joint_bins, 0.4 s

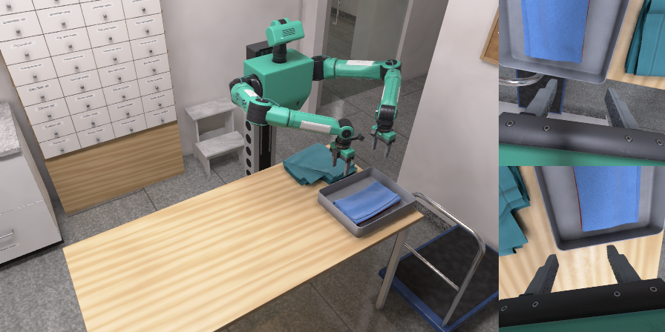R joints 106 21 -110 83 -76 76 -32, 665 -79 231, 5 0 -100, 100 -1 5, 70. L joints 102 33 -104 87 -82 82 -38, 667 175 230, 4 1 -100, -100 1 -4, 69. Torso joints 652. Base. Camera 1662 -1172 1369, -67 41 -62, 53 85 -1

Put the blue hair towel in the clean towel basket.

130 129 130 130 131 131 128 163 130 129 130 130 130 131 129 161 128 128 128 128
